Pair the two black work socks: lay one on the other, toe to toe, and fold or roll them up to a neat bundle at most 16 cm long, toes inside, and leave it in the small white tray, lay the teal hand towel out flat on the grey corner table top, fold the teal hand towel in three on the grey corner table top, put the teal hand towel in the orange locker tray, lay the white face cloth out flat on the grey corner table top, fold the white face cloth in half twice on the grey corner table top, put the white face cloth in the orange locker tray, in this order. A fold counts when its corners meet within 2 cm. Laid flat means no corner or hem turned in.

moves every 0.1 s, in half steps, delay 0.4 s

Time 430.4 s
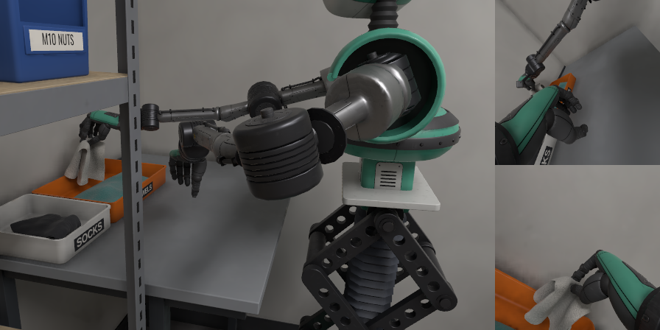C517 R383576545437577514425436517002t513535624i521551626m510554627r487549622l473549609e515541535 L473586480494597523525524406032t515477624i521429626m505429625r488429621l472427609e511533368

R535528476
R523516485
R508504494
hold
hold
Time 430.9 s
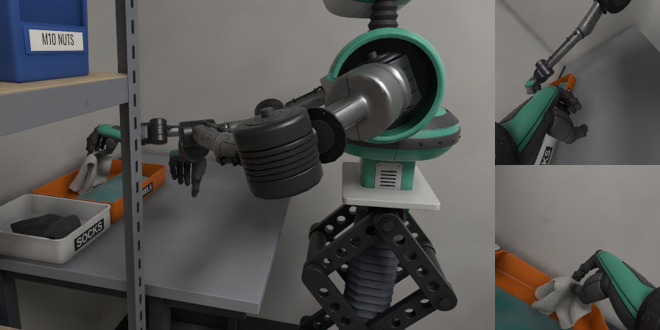C517 R390586540437577514425436517002t513535624i521551626m510554627r487549622l473549609e522554540 L473586480494597523525524406032t515477624i521429626m505429625r488429621l472427609e511533368

hold
hold
R500498500
hold
R500498500
R500498500
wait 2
R516510493
R531520485
R541530484
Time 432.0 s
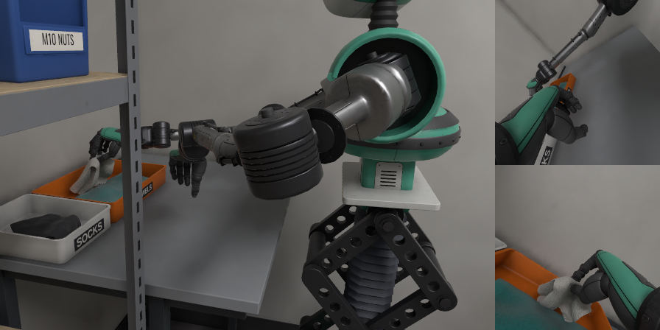C517 R392587539437577514425436517002t513535624i521551626m510554627r487549622l473549609e524558541 L473586480494597523525524406032t515477624i521429626m505429625r488429621l472427609e511533368

R541528486500502502500
R539530486500502500500
R535528486
R535528490498500498500
R534528492498500496500
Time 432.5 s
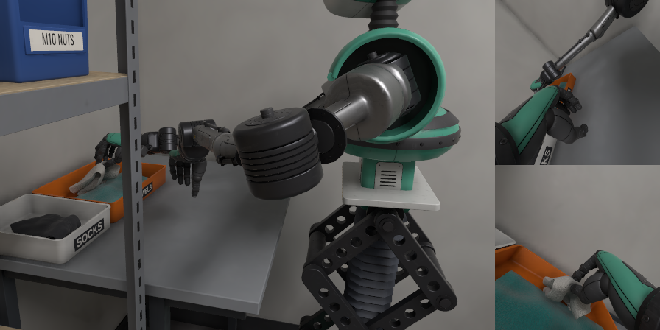C517 R398591536437577514425436517002t513535624i521551626m510554627r487549622l473549609e529563542 L473586480494597523525524406032t515477624i521429626m505429625r488429621l472427609e511533368

R532528491498500496500
R530526491500500496500
R520518495
hold
hold
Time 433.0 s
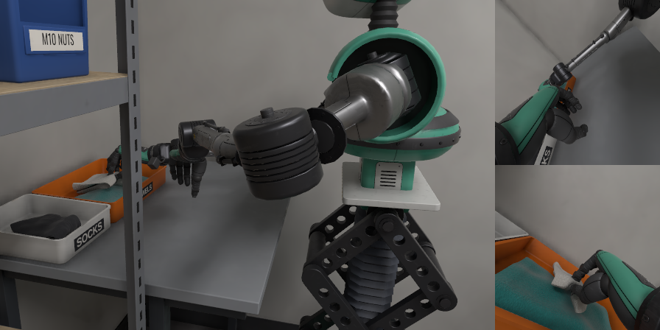C517 R407599533439578514424437518002t513535624i521550626m510554627r487549622l473549609e537571543 L473586480494597523525524406032t515477624i521429626m505429625r488429621l472427609e511533368

hold
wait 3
R502504500496500490500t506534484i498481491m495486493r501500500l499502500e493492512
R506510500495500480500t504517493i499496497m495497496r500508500l498509501
R506510500495500478500t503497500i500512501m497510498r500515500l498517501
R506508498495500482500t503489501i500517501m500514499r500518500l500517500
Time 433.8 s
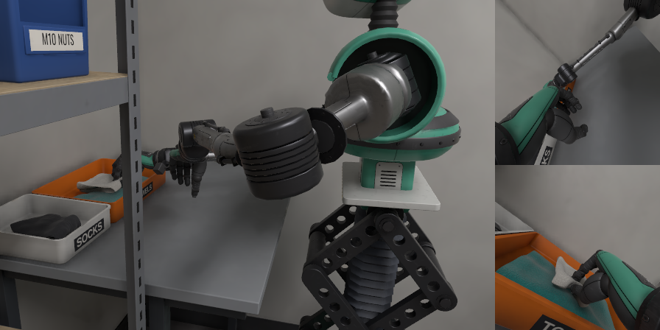C517 R410602532440578514424438518002t513535624i521550626m510554627r487549622l473549609e540574544 L473586480494597523525524406032t515477624i521429626m505429625r488429621l472427609e511533368

R506504498497500488500t504487501i500518500m500513499r501513499
R506498498498500492500i500510499m500509499r501507500l501507499
R504498498t500497500i500502499m500502500r500503500
R504498498498500496500t499500500l501503500
R506500498498500494500
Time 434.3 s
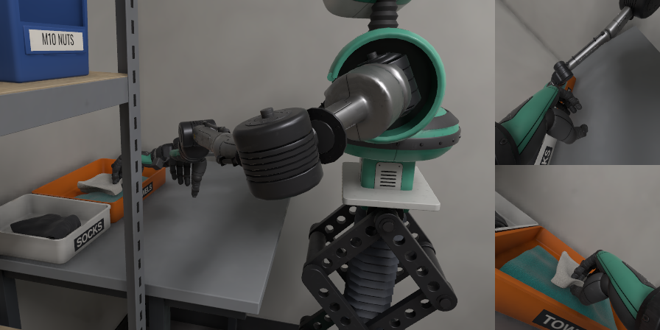C517 R412604531450586511416449520016t514532624i521561626m504564626r487563622l471564610e538571546 L473586480494597523525524406032t515477624i521429626m505429625r488429621l472427609e511533368

R504496500t500501500m500499500
R504486500498500494500
R504470502498498494500
R504446502498496492500
R502432508498494492500
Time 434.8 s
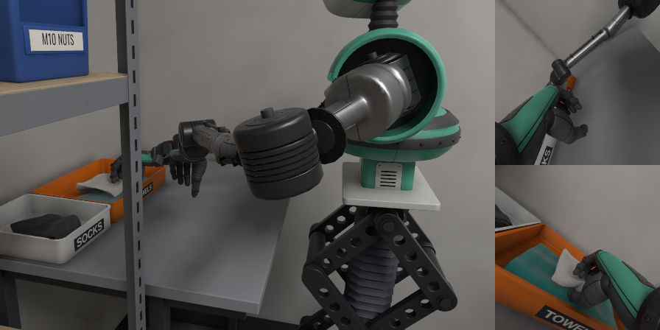C517 R413604531455589510414454520031t515524624i521570626m504570626r487570622l473572609e538571546 L473586480494597523525524406032t515477624i521429626m505429625r488429621l472427609e511533368

R497432532496488492500e490470544
R493450560494482494500e495466562
R490476594492474498500e505462572
R485498609490470502500e507460570
R485506615488470503500e501454560
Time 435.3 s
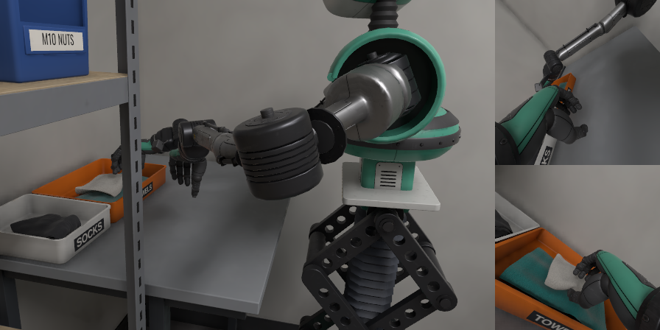C517 R414593532460592508410460518030t515524624i521570626m504570626r487570622l473572609e536567552 L473586480494597523525524406032t515477624i521429626m505429625r488429621l472427609e511533368

R485508609488472501500e490460536
R487506600490476504500e479466513
R488508586492478504500
R488506578494480504500
R492504554494484502500
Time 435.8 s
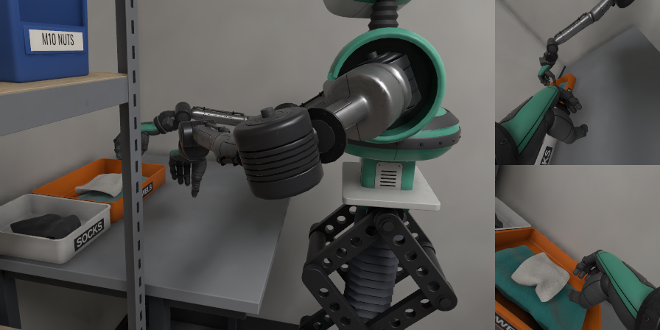C517 R412589555462592492408462499030t515524624i521570626m504570626r487570622l473572609e536556567 L473586480494597523525524406032t515477624i521429626m505429625r488429621l472427609e511533368

R497502524498490502500
hold
hold
hold
hold
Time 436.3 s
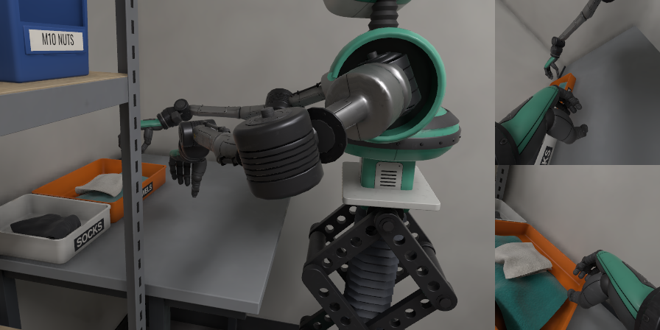C517 R409590574462590479410459487030t515524624i521570626m504570626r487570622l473572609e527546564 L473586480494597523525524406032t515477624i521429626m505429625r488429621l472427609e511533368

hold
R502502502
hold
hold
hold
R492490464504512498500t500505500i500494500m500494500r500494500l500495500
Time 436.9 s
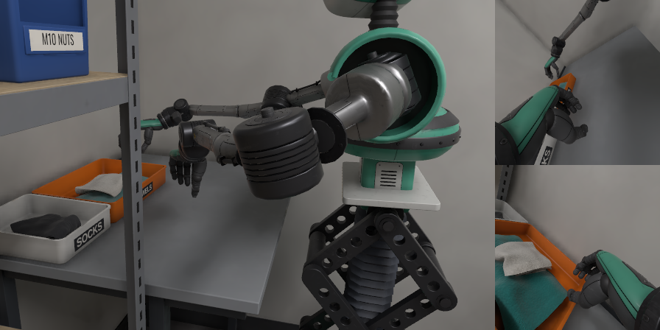C517 R409591574462590480410459486030t515524624i521570626m504570626r487570622l473572609e527547564 L473586480494597523525524406032t515477624i521429626m505429625r488429621l472427609e511533368

R484482423506522496500t500511500i500488500m500488500r500489500l500489500
R481480393508526498500t500504499i500498499m500499499r500494500l500493500
R481478393508526498500t501516495i500492497m500496498r500494500l500493500
R481482391506526498500t500502500i500496500m500496500
R481484395506528498500i500498501m500496501
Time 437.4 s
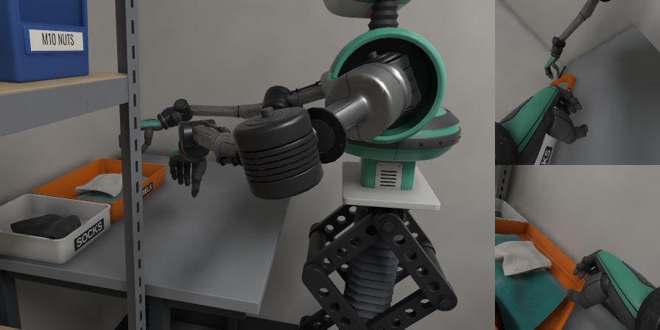C517 R408590573462591482409460488028t515525624i521568626m504568626r487568622l473571609e528548564 L473586480494597523525524406032t515477624i521429626m505429625r488429621l472427609e511533368

R481494397506528498500t499497502i500499501m500497500
R481502397506528498500t500504499i500497499
R481510395506528498500t502518494i500490497m500495498
R483514395506530500500t500501500i500499500m500499500
R483516395506530498500t501507498i500496499m500498500e461458396
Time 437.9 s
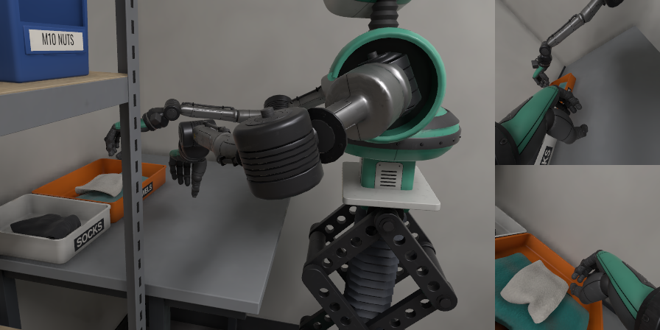C517 R403586544462592497408462508009t515535624i521558625m504559625r487558622l472560610e526554555 L473586480494597523525524406032t515477624i521429626m505429625r488429621l472427609e511533368

R484514403506526498500t499493502i500503501m500502501e459432392
R489504441506518500500t500494502e474444423
R497498478e490474465
Rt500498501
hold
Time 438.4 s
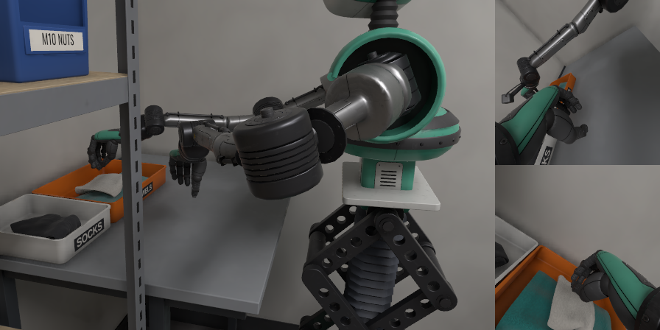C517 R398589517464593510412463529000t515543622i521554624m504556625r487558622l472560610e517547529 L473586480494597523525524406032t515477624i521429626m505429625r488429621l472427609e511533368

R500500502
hold
R507500512500498502500t500494500i500506500m500506500r500506500l500506500
R522502535502494508500t500490500i500510500m500510500r500509500l500510500e522546583
R537510558502492510500i500509500r500508500l500507500e537558614
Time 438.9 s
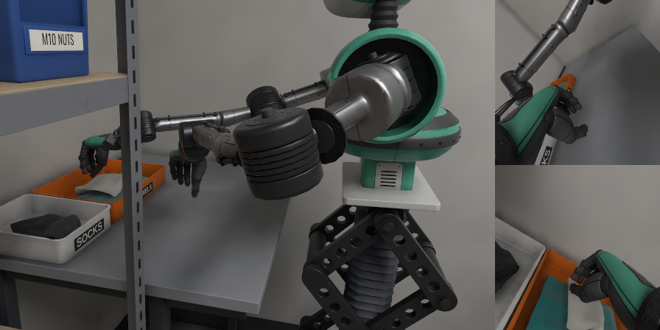C517 R397590513465593514414462533006t515536624i521557625m504557625r487558622l472560610e516544525 L473586480494597523525524406032t515477624i521429626m505429625r488429621l472427609e511533368

R549514566503488512500l500505500e549556618
R553514571503486512500e561552609
R555512573503486514500e570548597
R551510568503488514500e566536583
R534508544
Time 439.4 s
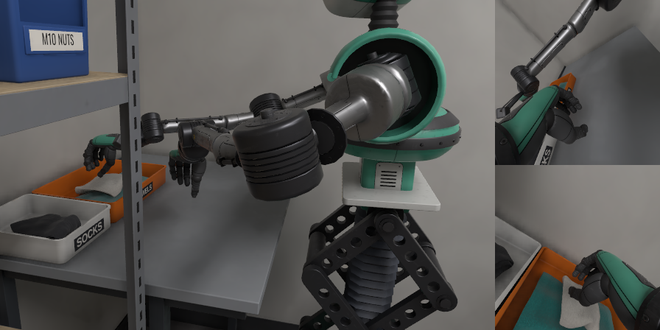C517 R401590518460591514414458530023t515528624i521566625m504566625r487566622l472568610e520551538 L473586480494597523525524406032t515477624i521429626m505429625r488429621l472427609e511533368

R513502519
R500500502500498500500
hold
R500500500
hold
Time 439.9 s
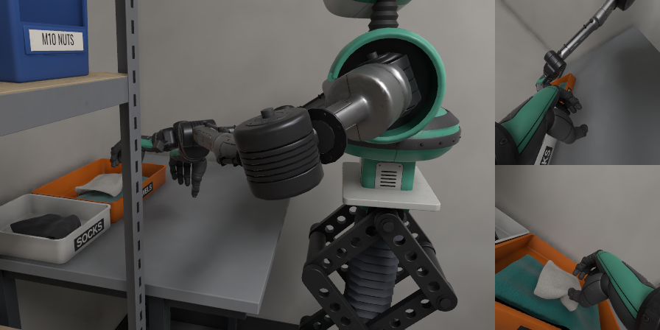C517 R413593534450586512417448520026t515527624i521567625m504567625r487567622l472570610e534561560 L473586480494597523525524406032t515477624i521429626m505429625r488429621l472427609e511533368

hold
R500498500
hold
R500498500
hold
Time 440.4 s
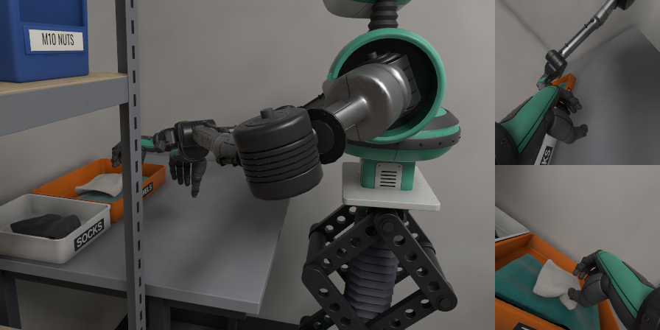C517 R413593534450586512417448519026t515527624i521567625m504567625r487567622l472570610e535561561 L473586480494597523525524406032t515477624i521429626m505429625r488429621l472427609e511533368

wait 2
R502510500
R502524500
R500532500
R500532498
R500530498
R502528500
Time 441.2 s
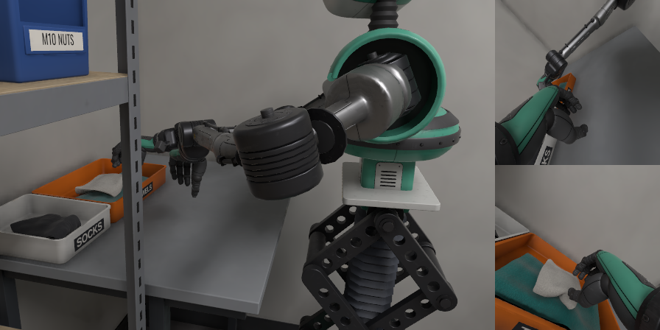C517 R413595534450586512417448519026t515527624i521567625m504567625r487567622l472570610e535562560 L473586480494597523525524406032t515477624i521429626m505429625r488429621l472427609e511533368

R500518500
hold
hold
hold
R500498502502500506500t500505500i500495500m500495500r500494500l500495500
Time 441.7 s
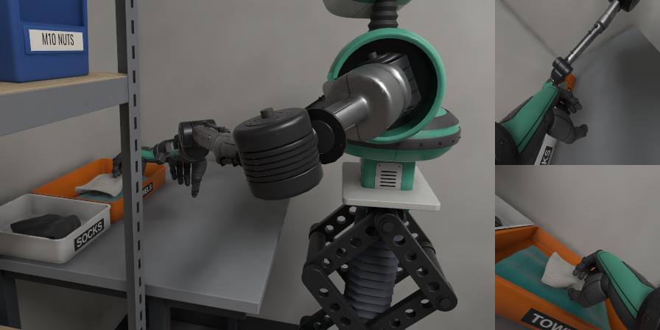C517 R413602534450586512417448519026t515527624i521567625m504567625r487567622l472570610e535563558 L473586480494597523525524406032t515477624i521429626m505429625r488429621l472427609e511533368

R498500502503500512500
R496500502503500516500t500505500i500495500m500495500r500494500l500494499
R496500500503500516500t500504500i500495500m500495500r500494500l500494499
R496498500503500516500t500504500i500495500m500495500r500494500l500494500
R498500500503500516500t500504500i500495500m500495500r500494500
R496498502503500516500t500505500i500495500m500495500r500494500l500495500
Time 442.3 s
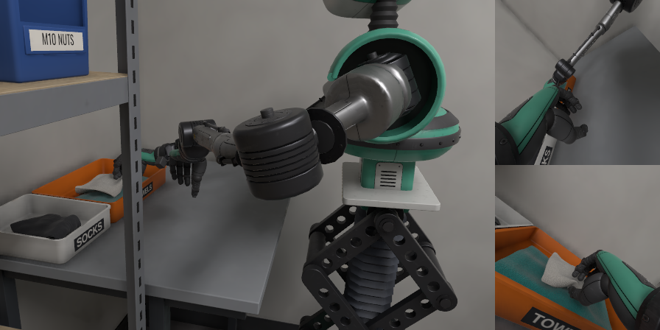C517 R412602535444582513420443519016t515531624i521562625m504563625r487562622l472565609e537565557 L473586480494597523525524406032t515477624i521429626m505429625r488429621l472427609e511533368

R496500502503500514500t500505500i500494500m500494500r500494499l500494500
R498500500504500510500t500506500i500494500m500494500r500494499l500495500
Rt500507499i500493499m500493499r500495500l500495500
Rt500504499i500491498m500492499l501495500
Rt500513496i499492497m500495497
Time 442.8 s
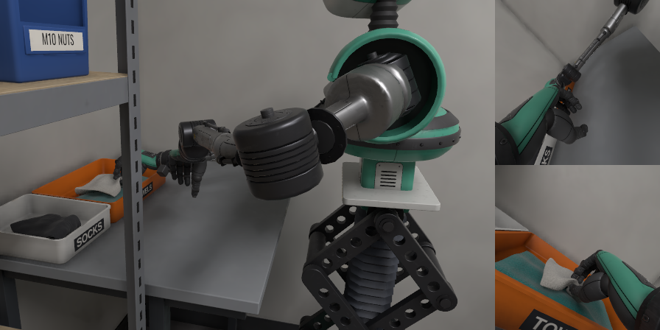C517 R411602535434573515429432517006t515535625i521556626m504556626r487552622l472556609e538568554 L473586480494597523525524406032t515477624i521429626m505429625r488429621l472427609e511533368

Rt502528490i498485494m501492495
Rt504542481i497480491m501489493l500499500
Rt505545477i497478489m501488493
Rt505545477m502487493
hold
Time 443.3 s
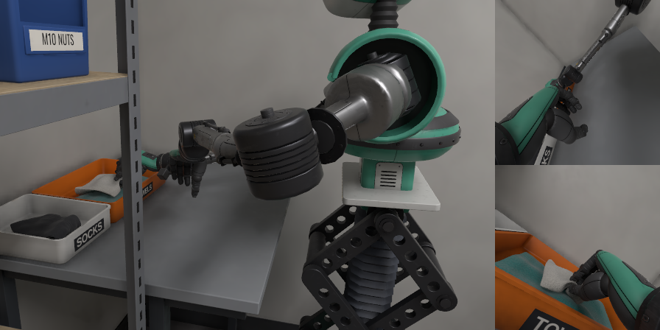C517 R411602535432572516430430516003t515534626i521551626m503552627r487547622l473550609e538568554 L473586480494597523525524406032t515477624i521429626m505429625r488429621l472427609e511533368

R502498500498500498500
R504500498497500486500
R508502498493500474500
R512502495491500468500
R514504495492500466500e481474517
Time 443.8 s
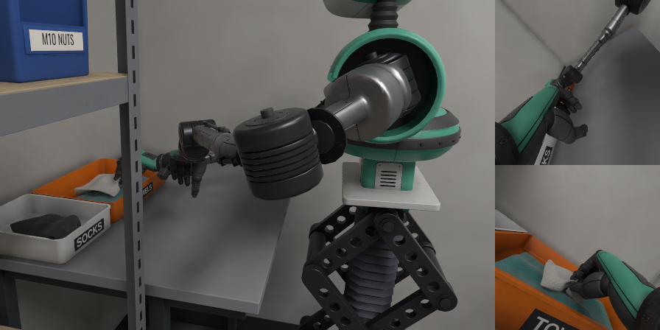C517 R411602535432572516430430516000t515537626i522552626m502552626r487547622l473549609e538568554 L473586480494597523525524406032t515477624i521429626m505429625r488429621l472427609e511533368

R512504495494500464500
R510504494492500464500
R510506492492500464500
R508506492492500466500
R506504496495500478500
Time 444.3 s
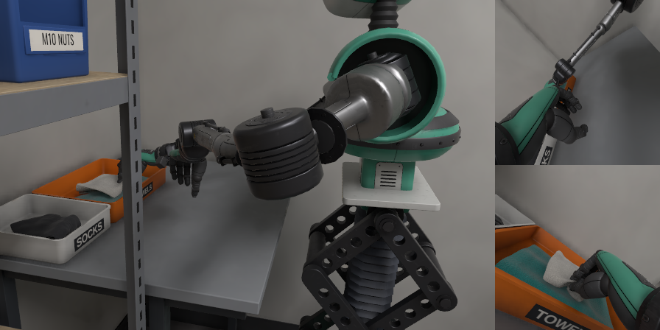C517 R414603534451586511416450520000t515537626i522552626m503552626r487547622l473549609e537565557 L473586480494597523525524406032t515477624i521429626m505429625r488429621l472427609e511533368

hold
R502500500
hold
hold
R502500500496500490500t505542478m502488494
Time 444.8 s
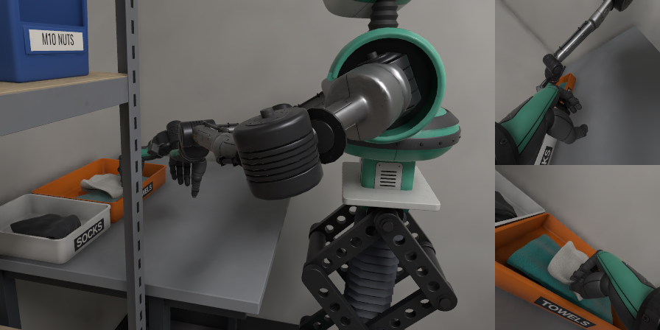C517 R417605532474596506406473522000t515537626i522552626m503551626r487547622l473549609e531559557 L473586480494597523525524406032t515477624i521429626m505429625r488429621l472427609e511533368

R502500498495500482500t504532485i498485493m502494496r500505500l499504500
R502498498495500478500t501509495i499501498m501505499r499513500l499510501
R502500498495500478500t500493499i499512500m501512500r500516500l499517500
R500498500495500480500t500490499i499515500m501513500r501509500l501514500
R500488500495498482500t500488500i499510499m501512501r501507500l501507499
R500462502498496492500t500495500i500504499m501508500l501503499
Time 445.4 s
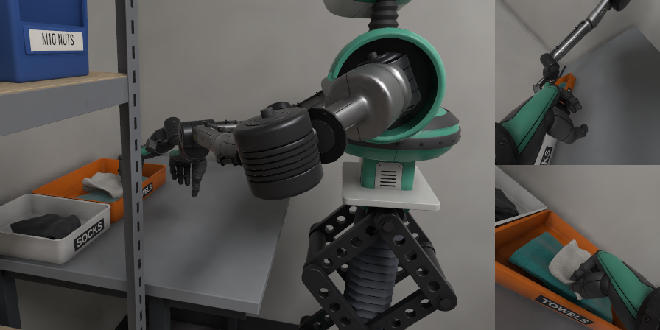C517 R417605532483599504404483523001t515538625i522554626m503554625r487552622l472553610e528557555 L473586480494597523525524406032t515477624i521429626m505429625r488429621l472427609e511533368

R498436506500496504500i500499499e499480526
R495426518501494512500t500501500i500498500m500501500
R492434536499488514500m499497500
R485464567495480518500
R478490595491474522500
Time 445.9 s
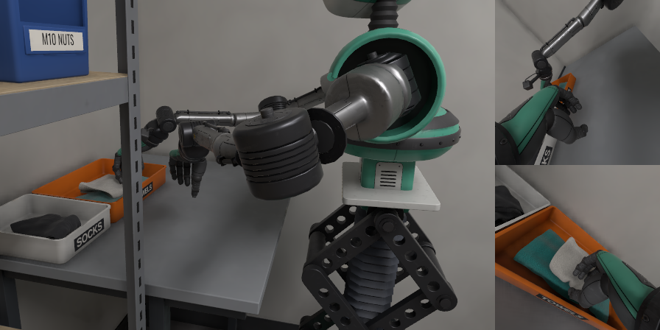C517 R418601532494600501402494521025t515527624i521567625m505568625r488565622l473567609e525553553 L473586480494597523525524406032t515477624i521429626m505429625r488429621l472427609e511533368

R477508613487470523500
R477510615487470523500
R477508605489474522500
R480506591491478520500
R483506573493482518500
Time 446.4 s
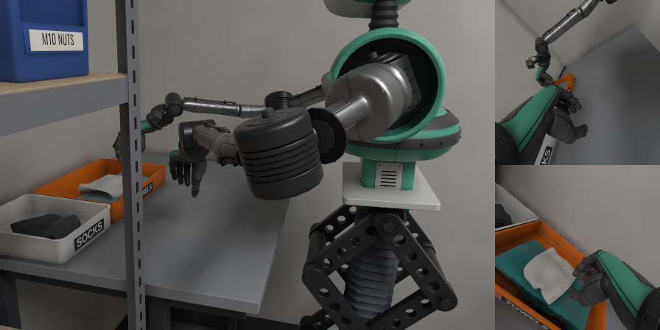C517 R414590547480598496402480507022t515528624i521565625m504566625r488566622l473568609e529550564 L473586480494597523525524406032t515477624i521429626m505429625r488429621l472427609e511533368

R490506544495490512500
R495502514
hold
hold
R503492470504508494500t500496500i500504500m500504500r500505500l500505500
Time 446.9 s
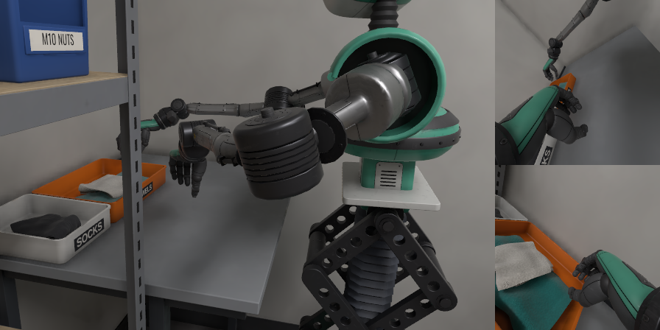C517 R408591570466592482407463490022t515528624i521565625m504566625r488566622l473568609e528547566 L473586480494597523525524406032t515477624i521429626m505429625r488429621l472427609e511533368

R505488438506518490500t500490500i500510500m500509500r500510500l500510500e525520521
R506484412509522486500t500485500i500515500m500514500r500514500l500512500e520520511
R506480408511526486500t500483500i500517500m500516500r500516500l500516500e502512492
R506486404511528484500t500486500i500513500m500513500r500513500l500511500e487506475
R502496404509530484500t500492500
